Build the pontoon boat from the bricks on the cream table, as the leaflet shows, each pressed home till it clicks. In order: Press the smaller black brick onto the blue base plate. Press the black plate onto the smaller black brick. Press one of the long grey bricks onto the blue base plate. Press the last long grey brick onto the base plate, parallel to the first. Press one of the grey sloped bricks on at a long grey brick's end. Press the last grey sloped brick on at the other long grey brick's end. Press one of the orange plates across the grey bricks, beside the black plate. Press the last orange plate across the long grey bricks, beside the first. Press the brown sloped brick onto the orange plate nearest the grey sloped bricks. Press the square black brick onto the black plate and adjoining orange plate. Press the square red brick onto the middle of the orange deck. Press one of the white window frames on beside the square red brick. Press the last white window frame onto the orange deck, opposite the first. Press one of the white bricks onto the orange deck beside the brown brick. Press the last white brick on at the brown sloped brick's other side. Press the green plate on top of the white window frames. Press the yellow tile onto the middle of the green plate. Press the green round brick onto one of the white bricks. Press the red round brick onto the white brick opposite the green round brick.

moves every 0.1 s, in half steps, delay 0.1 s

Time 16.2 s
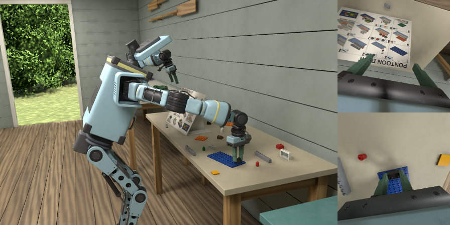C514 R585651595500600501416500446030e512573585 L511580804529595510471499596110e435547843

R501504504500500500500
R500504500
R501506498
R501514498
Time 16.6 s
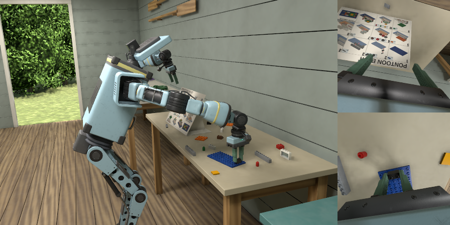C514 R585653597500600501416501446030e512573585 L511580804529595510471499596110e435547843

R501522498
R501532498
R501542498
R499544498
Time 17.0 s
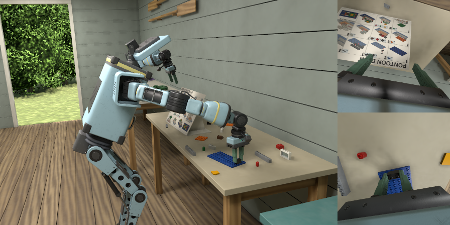C514 R585653597501600500416501446030e513574586 L511580804529595509471499596110e435547843

hold
hold
hold
hold
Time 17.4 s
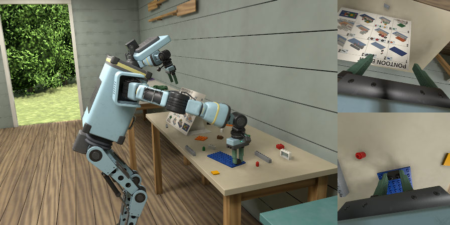C514 R585655597500600501416501446031e513575586 L511581804529595509471499596110e435547843

R500512500501500502500
R500498500505500504500
R500496500
hold
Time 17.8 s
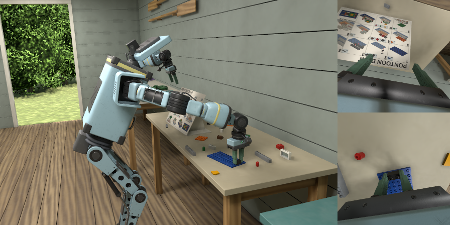C514 R585655597499600503416501446030e513575586 L512581804529595510471499596110e435547843

R500498500
R501504498
R501516498
R500526500
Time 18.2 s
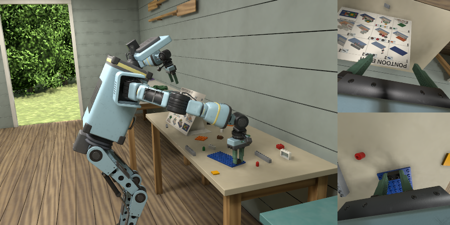C514 R585655597499600504416501446030e513575586 L511580804529595510471499596110e435547843

R500540500
R500552500
R500554500499498502500
hold
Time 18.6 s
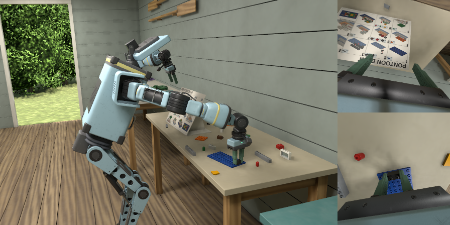C514 R585655597499600504416501446031e514576587 L510580804530595509471499596110e435547843

hold
hold
R501528498
R501506498500500500510
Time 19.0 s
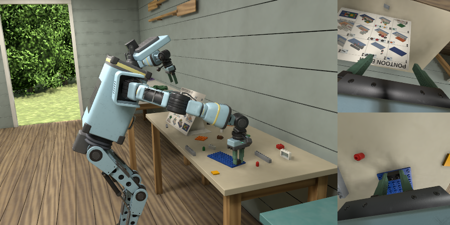C514 R585655597498600503416500446030e514576588 L510580804529595509471499596110e435547843

R500502500
R500500500
hold
R499496502
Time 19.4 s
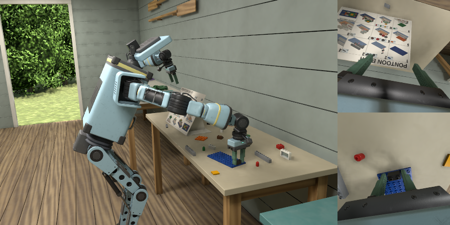C514 R585655596498600503416500446040e513575587 L511580804529595510471499596110e435547843

R499474502500498500500
R498448508500494500505
R488426532500484500500
R477416556500472500500
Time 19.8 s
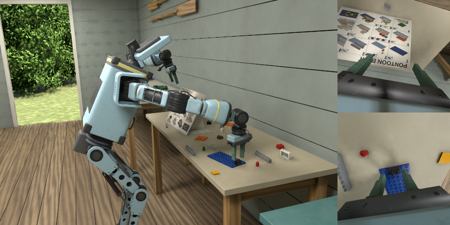C514 R585648598498600503417500444045e512573585 L512580804529595510471499596110e435547843

R470410579500460500500e484462483
R464410591500452500500
R461410599500448500500
R463410601500448500500
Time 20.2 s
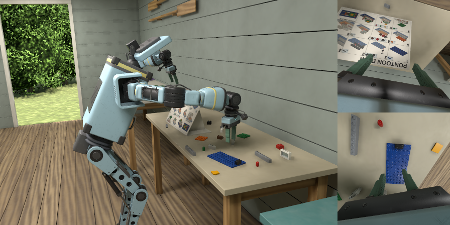C514 R578628615499600502439501421045e509566581 L511580804529595510471499596110e435547843

R463410601500448500500
R463412601500448500500
R461412601500448500500e529464530
R461414601500448500500
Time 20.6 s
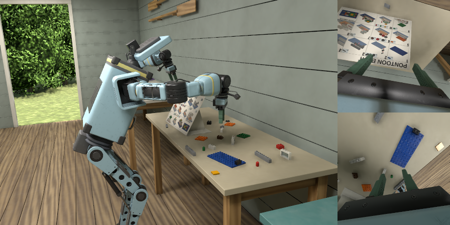C514 R569609636500600501473501404045e511561584 L511580804529595510471499596110e435547843

R461432599500448500500
R461454599500448500500
R463478600500450500500
R463492600502450501500
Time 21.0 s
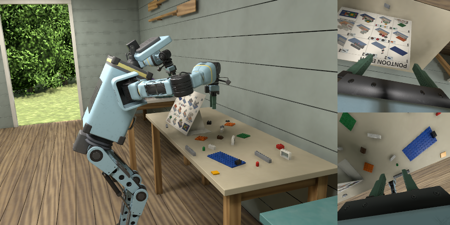C514 R561596657500600500512500401045e518554592 L511580804529595510471499596110e435547843

R461500599502448501500e534490554
R462500597500448500500e534486561
R463500593501452498500e530488559
R468502584501458498500e527492561
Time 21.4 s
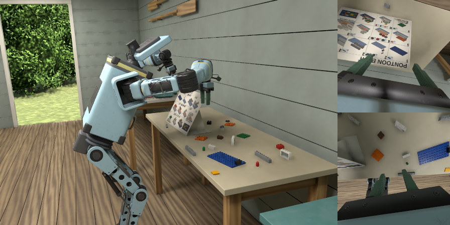C514 R552595678500600500548500412045e525552604 L511580804529595510471499596110e435547843

R478502558500470500500
R488500532502482501500
R496500513
hold
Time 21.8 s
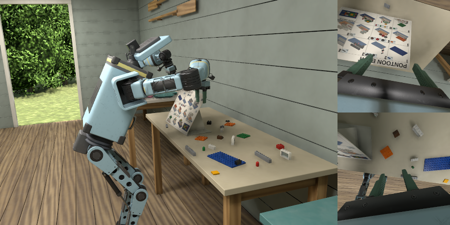C514 R548595689501600501565500424045e529551614 L511580804529595510471499596110e435547843

R500500500500500500500
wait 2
B504503500
B510508500
B517513500
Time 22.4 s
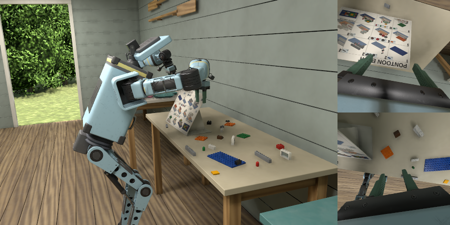C514 R548595689501600501565500424045e530551615 L512580804529595510471499596110e435547843

B524518501
B531523501
B536528501
B540531501
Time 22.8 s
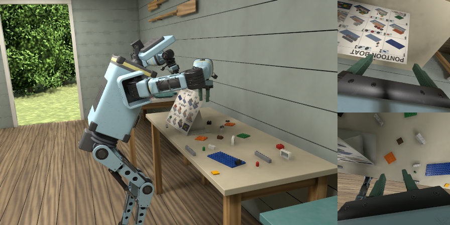C514 R555595700501600501565500424045e537551625 L518580814529595510471499596110e442547853

B543534501
B546535501
B547536501
B547537501
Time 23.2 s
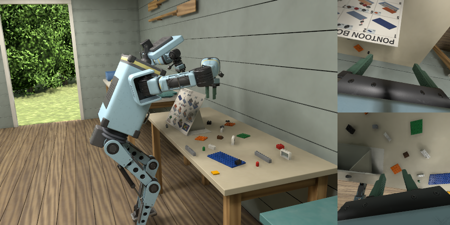C514 R569595719501600501565500424045e551551644 L532580833529595510471499596110e455547872

B546536501
B545534501
B541531500
B537528500
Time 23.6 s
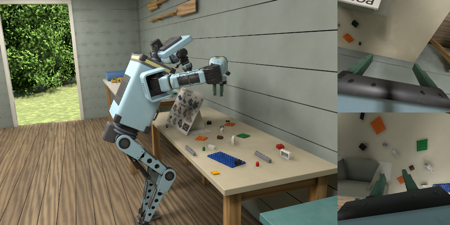C514 R583595741501600501565500424045e566551665 L546580855529595510470499595110e469547893

B532525501
B526521501
R499500497 B520516500
B513510500
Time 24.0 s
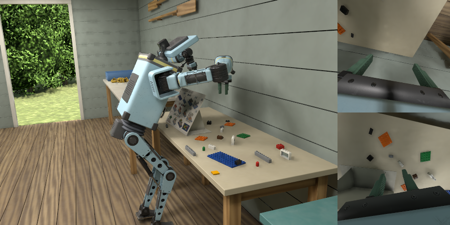C514 R594595756500600501565500424045e576551680 L556581870529595510470499595110e479547908

B506504500
hold
hold
hold
